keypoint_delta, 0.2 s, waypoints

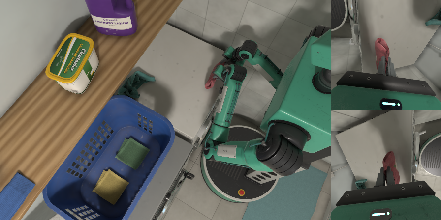R 296 1243 764, -37 90 23, 78 43 -45, 6. L 248 1243 674, -28 88 38, -78 -44 45, 5. Base. Camera 1403, -2 93 36, 100 2 0

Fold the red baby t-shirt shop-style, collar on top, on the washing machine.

R501500501503503498496499502 L500500501504502497497498501 B500500500
